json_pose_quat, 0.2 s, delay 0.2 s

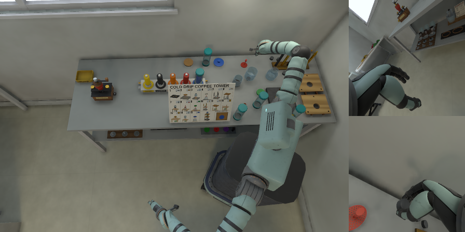R 301 -754 106, 0 0 -100, 18 -98 0, 22, tips 13 21 104, 17 55 105, 4 56 105. L 434 491 -2, -1 0 -100, -99 13 1, 51, tips 13 -8 105, 18 -71 106, 4 -71 105. Base. Camera 317 466 1419, 19 -35 -92, -88 -47 -1
{"right": {"position": [0.301, -0.754, 0.106], "rotation": [0.001, 0.996, 0.089, 0.000], "gripper": 0.022, "thumb": [0.013, 0.021, 0.104], "index": [0.017, 0.055, 0.105], "middle": [0.004, 0.056, 0.105]}, "left": {"position": [0.434, 0.491, -0.002], "rotation": [0.002, 0.658, -0.753, -0.004], "gripper": 0.051, "thumb": [0.013, -0.008, 0.105], "index": [0.018, -0.071, 0.106], "middle": [0.004, -0.071, 0.105]}, "base": [0.000, 0.000, 0.000]}

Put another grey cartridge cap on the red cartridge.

{"right": {"position": [0.378, -0.706, 0.178], "rotation": [-0.001, 0.965, 0.263, 0.002], "gripper": 0.007, "thumb": [0.014, 0.031, 0.102], "index": [0.017, 0.048, 0.104], "middle": [0.004, 0.052, 0.104]}, "left": {"position": [0.434, 0.492, -0.003], "rotation": [0.002, 0.658, -0.753, -0.003], "index": [0.018, -0.072, 0.106]}}
